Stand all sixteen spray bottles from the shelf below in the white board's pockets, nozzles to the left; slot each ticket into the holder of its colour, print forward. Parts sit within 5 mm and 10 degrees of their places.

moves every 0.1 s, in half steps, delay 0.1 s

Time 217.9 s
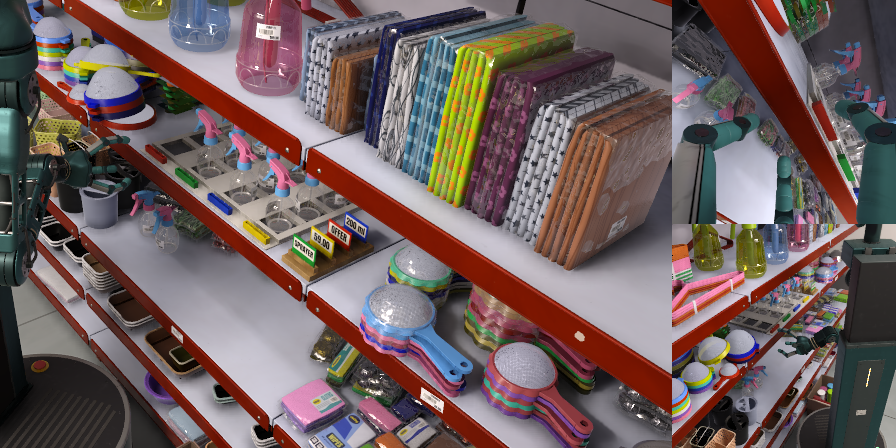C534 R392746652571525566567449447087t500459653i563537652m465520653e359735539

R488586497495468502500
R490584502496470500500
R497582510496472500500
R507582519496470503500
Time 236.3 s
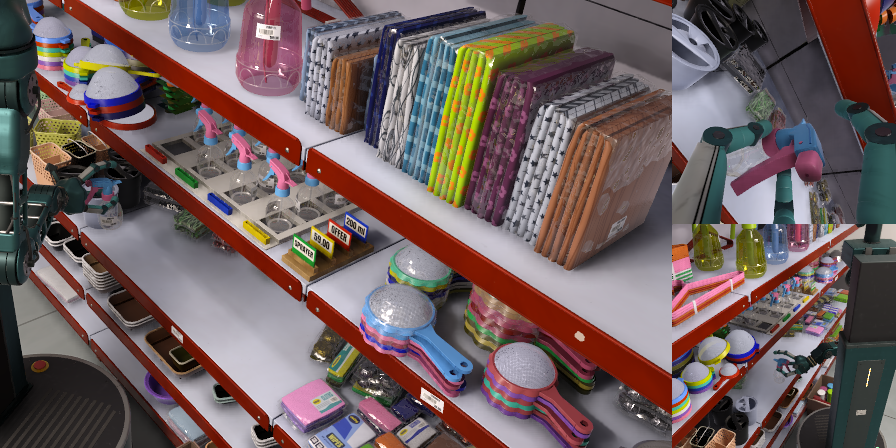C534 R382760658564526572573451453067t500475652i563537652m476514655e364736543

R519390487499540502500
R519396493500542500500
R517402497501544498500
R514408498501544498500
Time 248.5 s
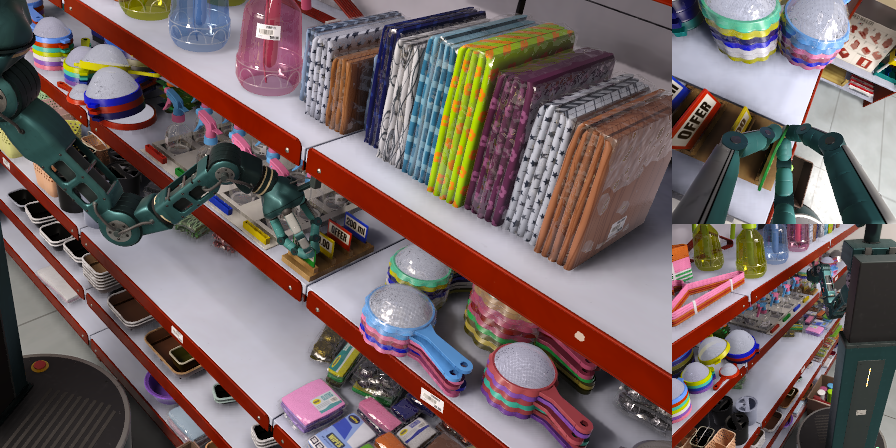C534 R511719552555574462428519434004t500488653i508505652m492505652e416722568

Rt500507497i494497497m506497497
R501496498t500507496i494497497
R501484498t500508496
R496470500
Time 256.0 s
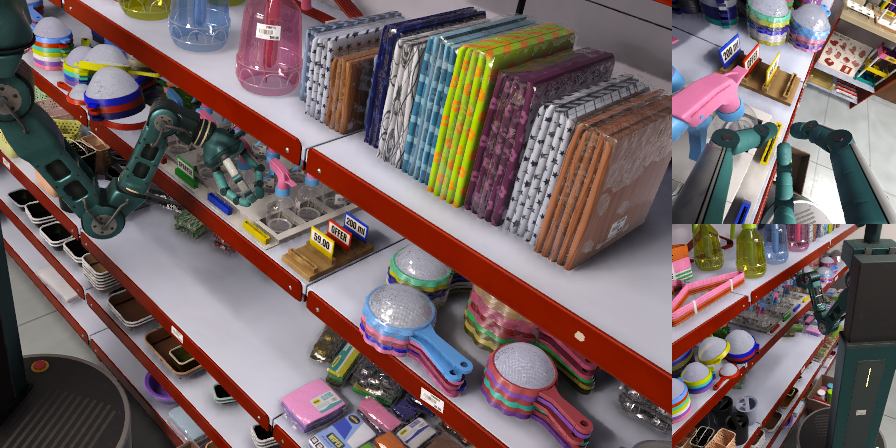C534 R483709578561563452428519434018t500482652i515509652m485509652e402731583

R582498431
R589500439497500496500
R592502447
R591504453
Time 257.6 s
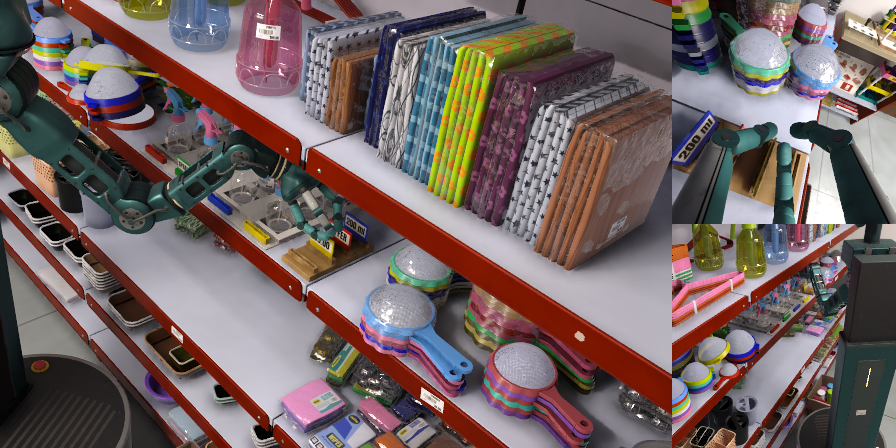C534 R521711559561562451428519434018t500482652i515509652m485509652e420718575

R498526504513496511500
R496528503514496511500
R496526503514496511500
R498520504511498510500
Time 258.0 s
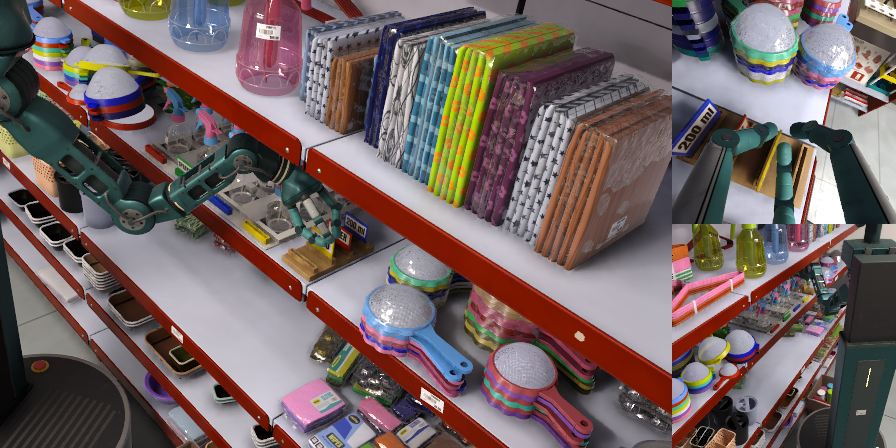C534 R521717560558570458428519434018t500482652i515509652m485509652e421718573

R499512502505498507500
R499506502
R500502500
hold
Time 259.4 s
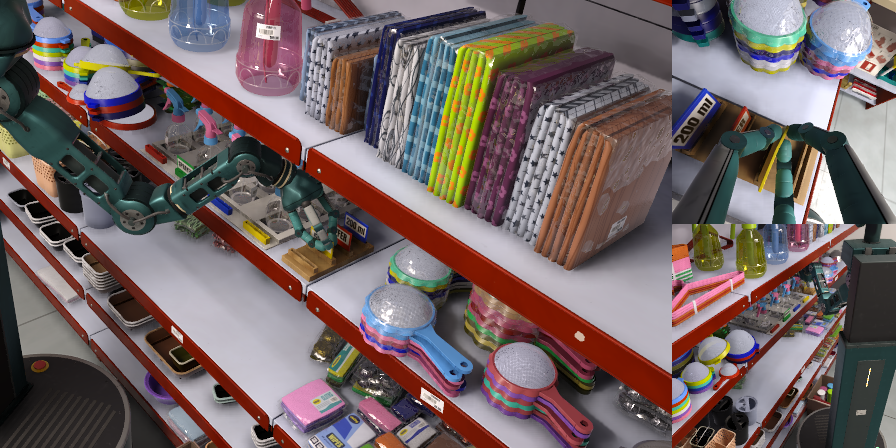C534 R520719561555574461428519433008t500488653i510506652m489506652e421717572

Rt500504499
Rt500506498i497498500m504498499
Rt500507498m504498498
Rt500507497m505497498
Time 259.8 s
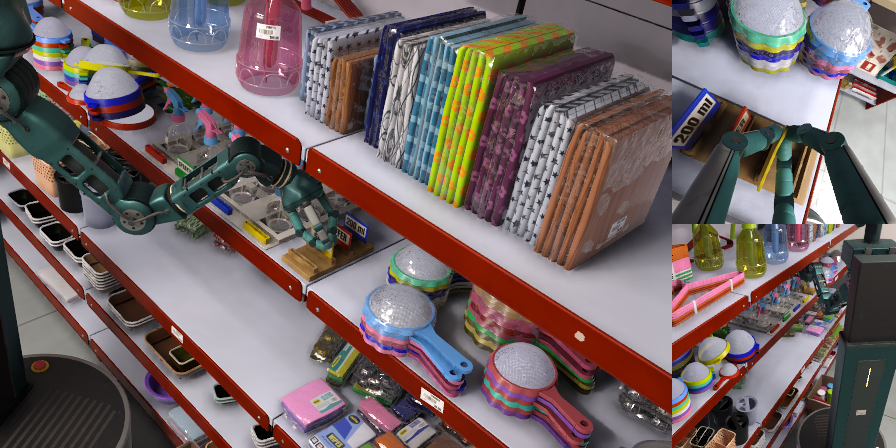C534 R520719561555574461428519433004t500489653i509505652m491505652e421717572

R500498500i496497498m506497497
R500486500
R498474499
R492474494499502493500
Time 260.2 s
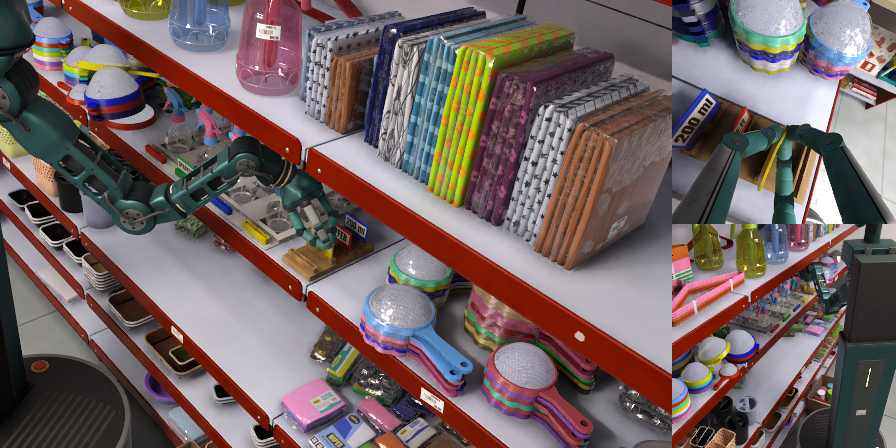C534 R520717561555574461428519433003t500489653i508505652m492505652e422716572

R486478489497502488500
R474478485495502482500
R464474483495500482500
R449484486497498492500
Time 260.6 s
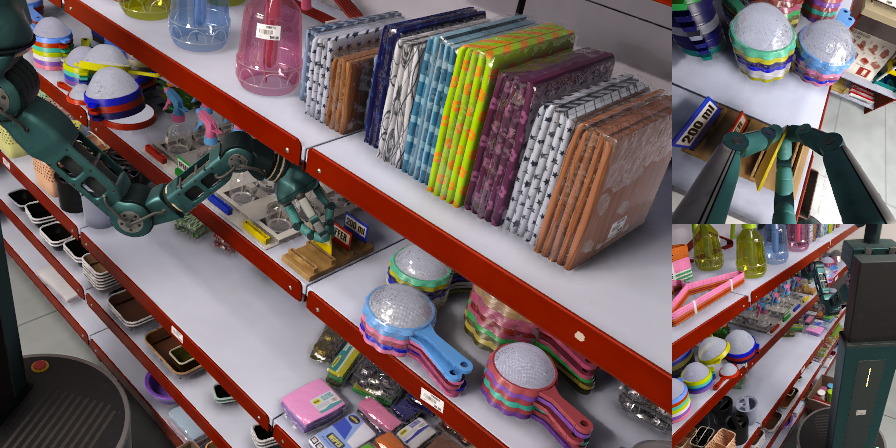C534 R517712558562567459429524434003t500489653i508505652m492504652e417721571

R439494493502496505500
R425502508507496517500
R415506524513498524500
R415506543514500522500
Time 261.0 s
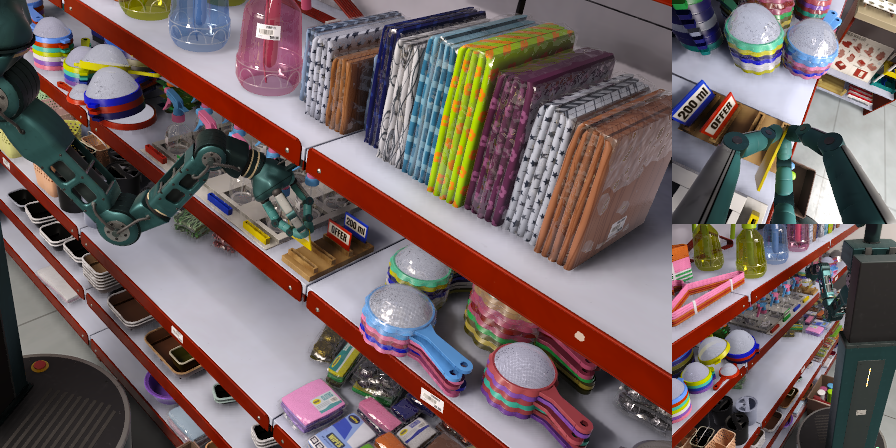C534 R503711558559571463430523432003t500489653i508505652m492504652e413724571

R423504558512502517500
R438506564510500511500
R453512560508500506500
R469516545505500504500
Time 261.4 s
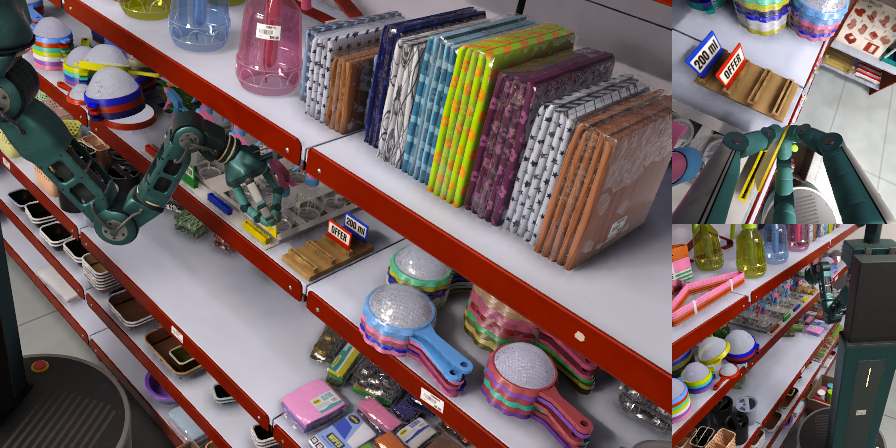C534 R488712570552579469428521434003t500489653i508505652m492504652e410727576

R482518533503500504500
R493514519
hold
R500500500502500501500
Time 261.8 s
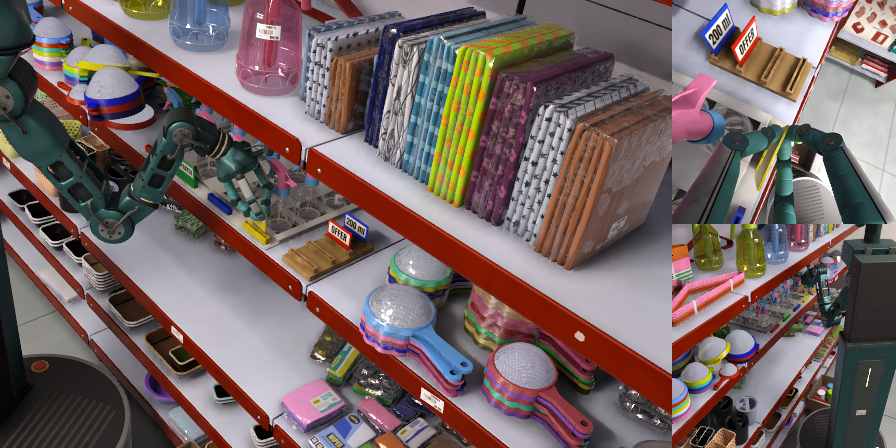C534 R485716576551581470428521434003t500489653i508505652m492504652e407728578

hold
hold
hold
hold
R497506496500494500500
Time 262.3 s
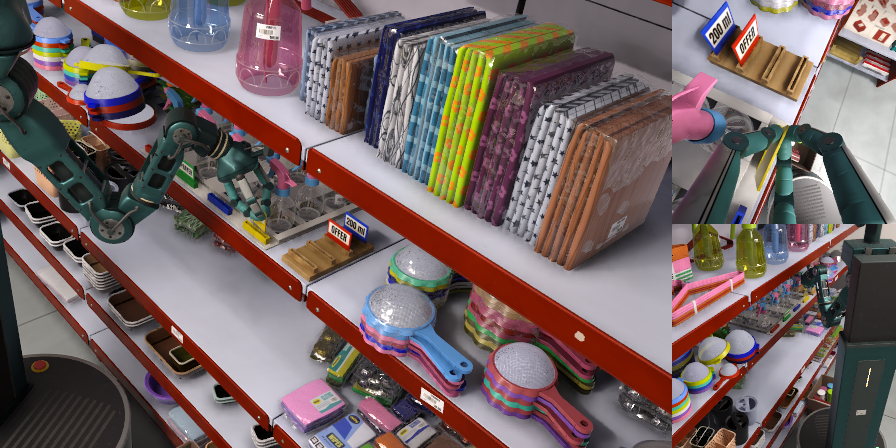C534 R485715576551581471428521434003t500489653i508505652m492504652e407728578

R495510493499490502500
R496510494499492502500
R501508498499496502500
R504510502
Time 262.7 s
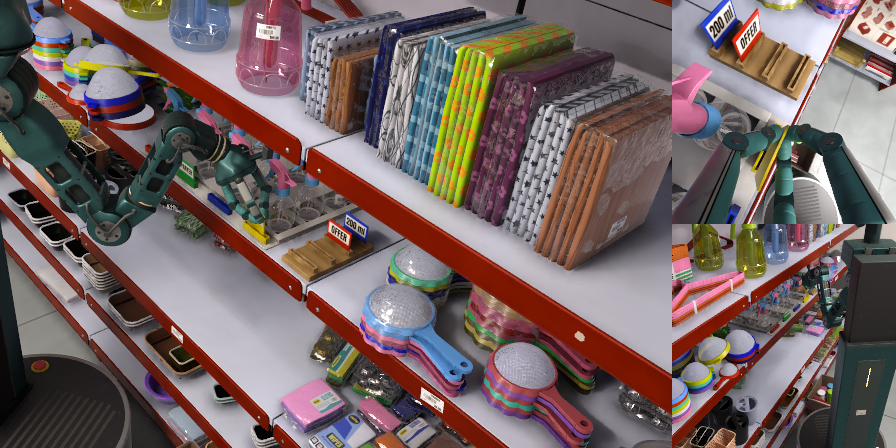C534 R484717575551581473431521431003t500489653i508505652m492504652e406729576

R504510502499500502500
R505510498
R506510496
R504510497495502497500
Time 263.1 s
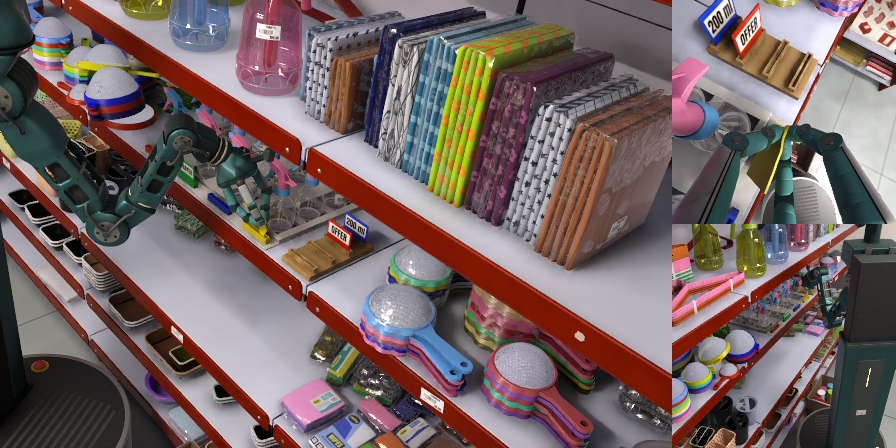C534 R485719575551582472431520431003t500489653i508505652m493504652e406729576

R501508503489502495500
R497508507488502492500
R496510509488502492500
R497512505490502493500t500501499i495497497
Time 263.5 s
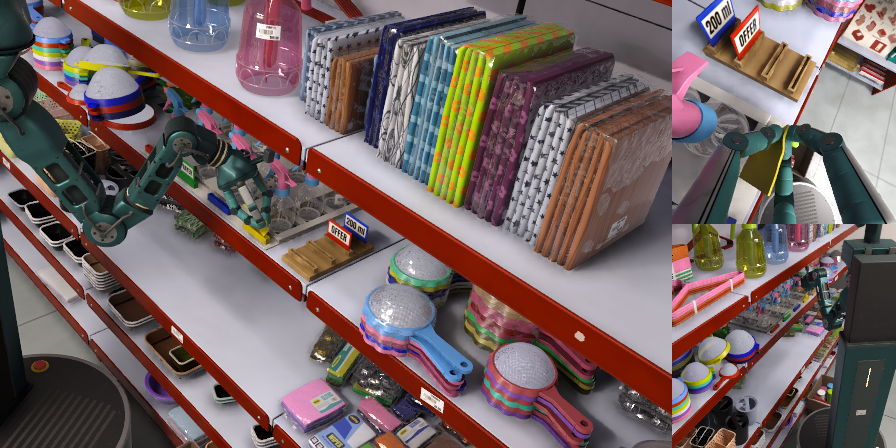C534 R485720576554578467431518430002t500489653i508505652m493504651e402732578

R498514504t500502498i494497497
R501510503498500499500t500502498m503498499
R502504501498500499500t500504497
Rt500506496
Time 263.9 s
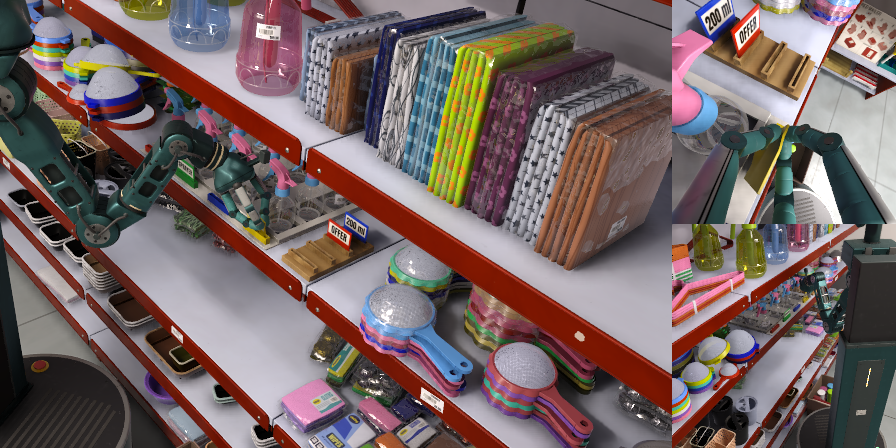C534 R484722576555575464431517430002t500487653i507504652m494504651e399733579

Rt500508496
Rt500507497
Rt500505499
Rt500498499i503501500m497501500
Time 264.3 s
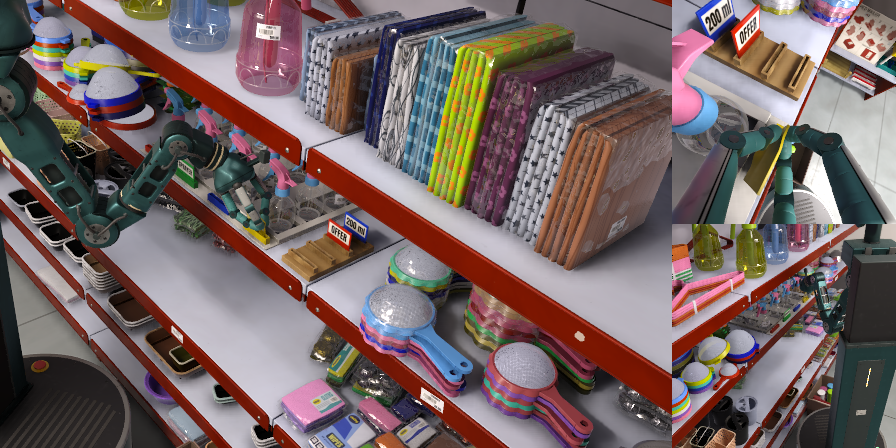C534 R484722576555575463431517430002t500488652i507504652m494504651e399733579

hold
Rt500498499
Rt500497499i503501500m497501500
Rt500496500m497502500
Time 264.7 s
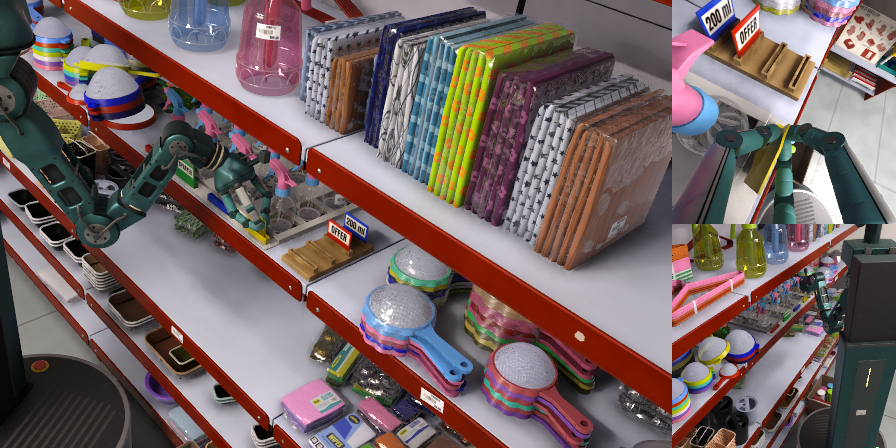C534 R484722576555575463431517430007t500486652i510505652m491505651e399733579

Ri503501500
Rt500498501m496502501
Ri503502500m496502501
Ri504502501m496502501
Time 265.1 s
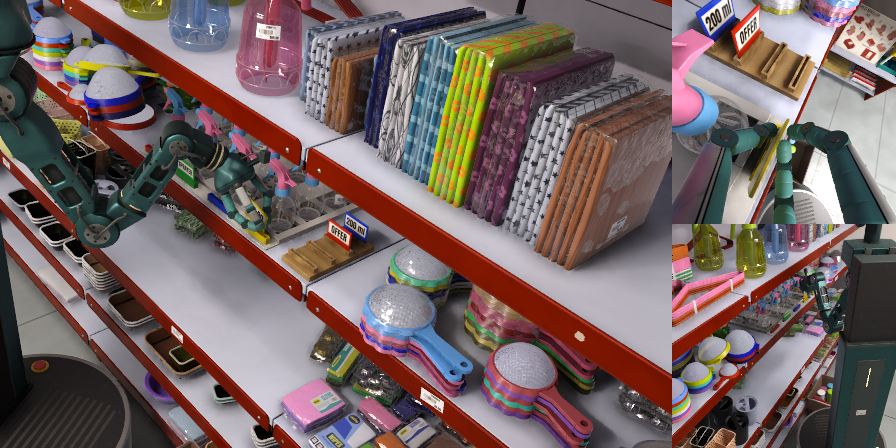C534 R484722576555575463431517430014t500482652i512507652m488507652e399733579

hold
hold
hold
hold
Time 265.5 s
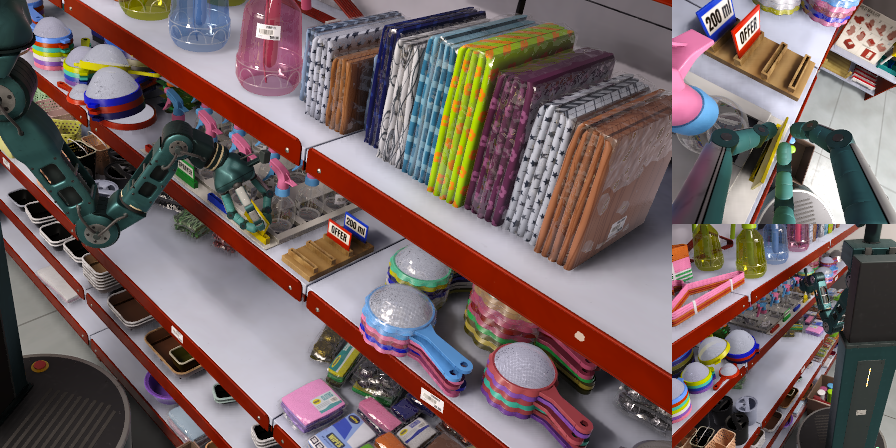C534 R484722576555575463431517430019t500482652i515509652m485509652e399733579

hold
hold
hold
hold
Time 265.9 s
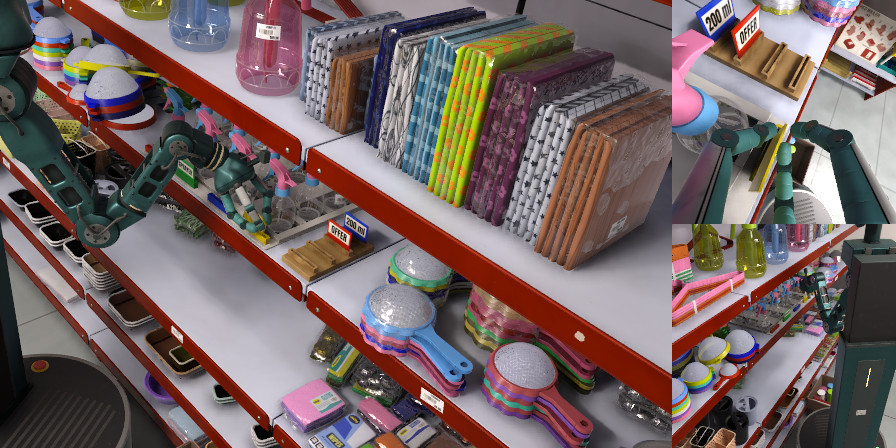C534 R484722576555575463431517430019t500482652i515509652m485509652e399733579

Rt500502500i498499500m502499500
Rt500503501i497499500m503499500
Rt500503501
Rt500503501i497498500m503498500
Rt500504500i497498500m503498500
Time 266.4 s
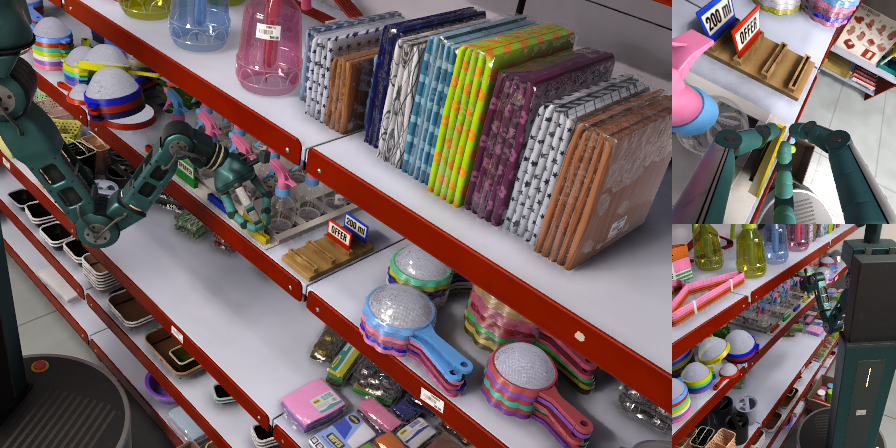C534 R484722576555575463431517430014t500485653i513508653m487508653e399733579

Rt500505499i497498499m503498499
Ri496498499m504498499
Rt500503499i496498498m504498498
Rt500504499i496498499m504498499
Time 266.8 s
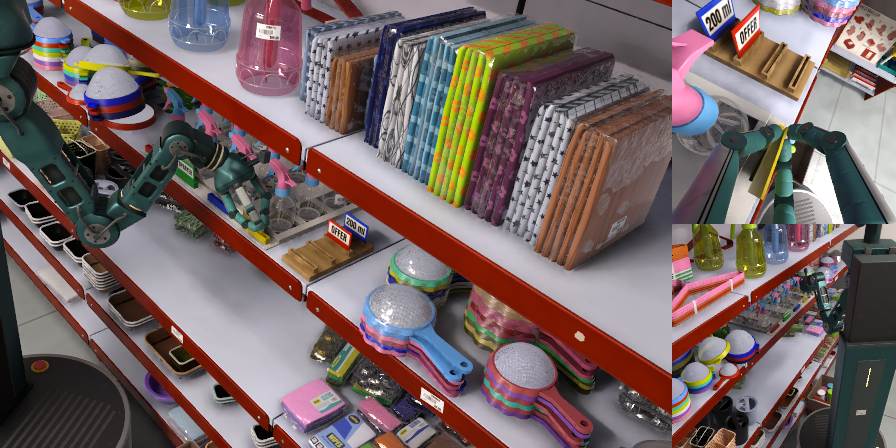C534 R484722576555575463431517430007t500488653i510506652m490506652e399733579

Rt500505498i496498499m504498499
Rt500507498i496498499m504498499
Rt500507497i495497498m505497498
Rt500508496i494497497m506497497
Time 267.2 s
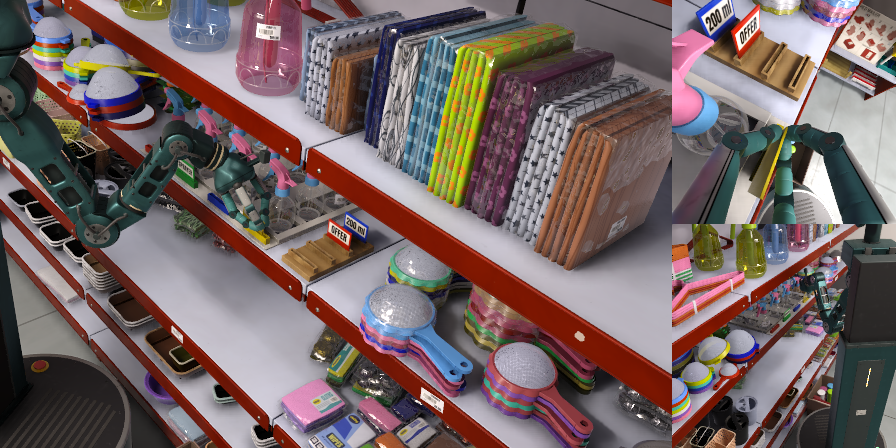C534 R484722576555575463431517430004t500489653i508505652m492505652e399733579

Rt500507496
R501498498
R501494498496500498500
R504494497493502497500
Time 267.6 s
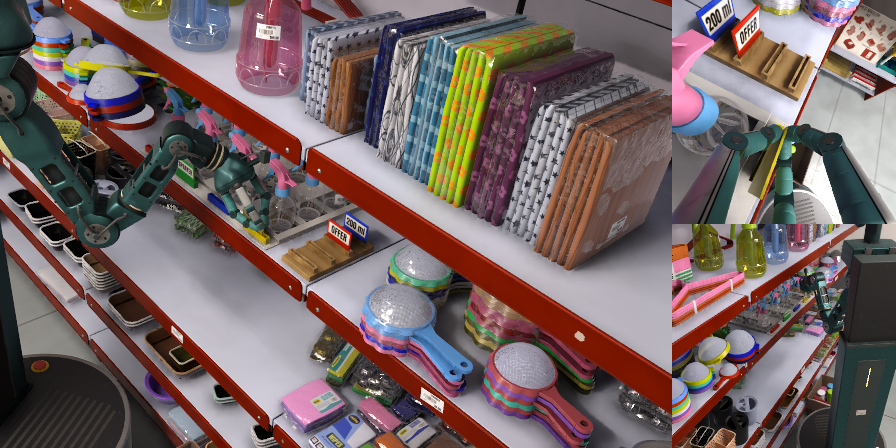C534 R484722576555575463431517430003t500489653i508504652m493504652e399733579

R504494497489502495500
R504496495486502491500
R504496495486502489500
R504498495489502490500
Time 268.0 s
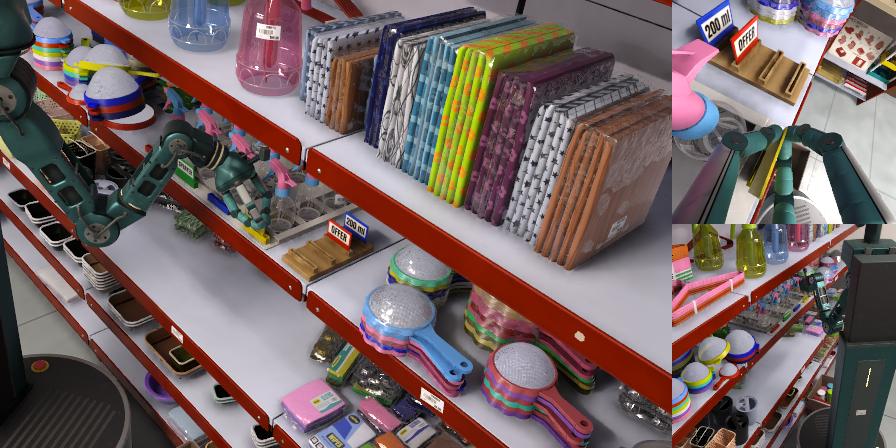C534 R485720575558569456430515430002t500489653i508504652m493504652e397734580

R504498495492502494500
hold
R501500498
hold
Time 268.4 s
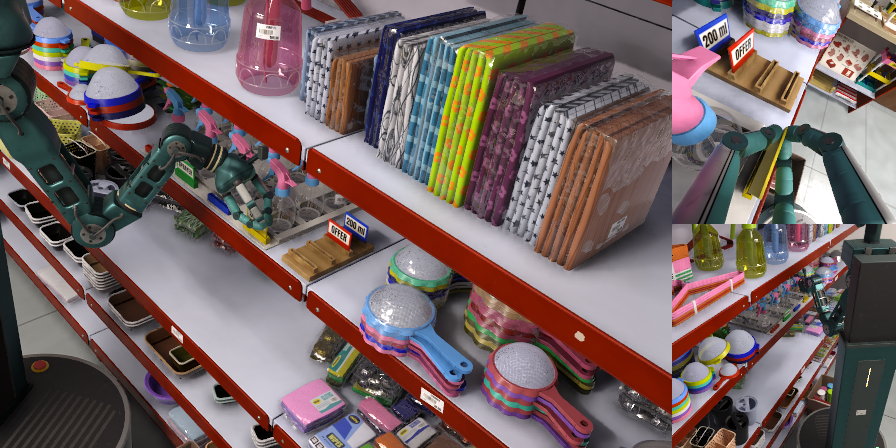C534 R486720574560564453430514430002t500489653i508504652m493504652e396734580

hold
R498502504495500496500
R497504505491500491500
R495508506487500489500
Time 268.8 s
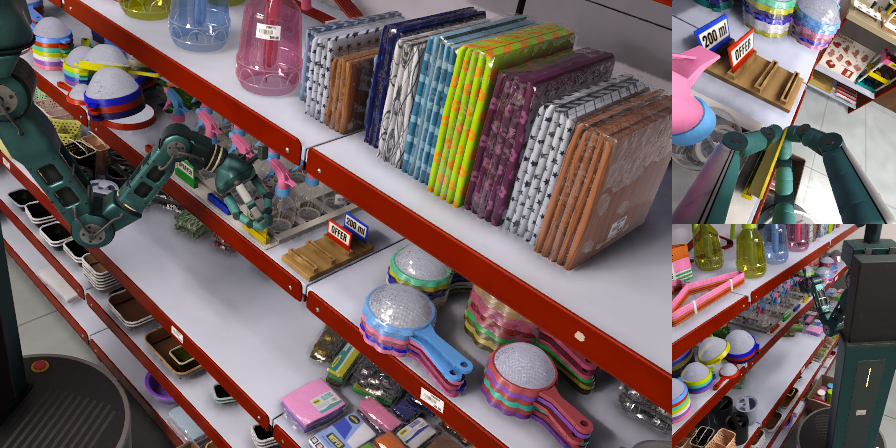C534 R486720574562562451430514430002t500489653i508504652m493504652e393735581

R495510506488502492500
R497510507492502494500
R500508504494500495500
R499506502
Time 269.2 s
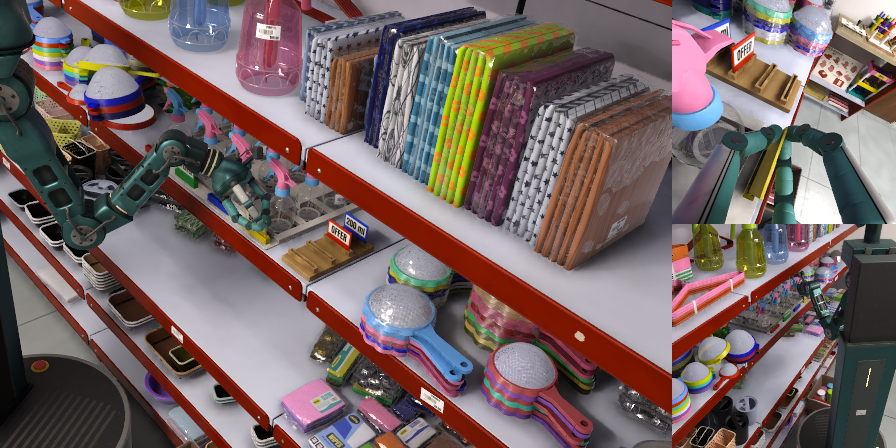C534 R485721576564555447431513429002t500489653i508504652m493504652e389737581

hold
hold
hold
Rt500497500i503501500m497501500
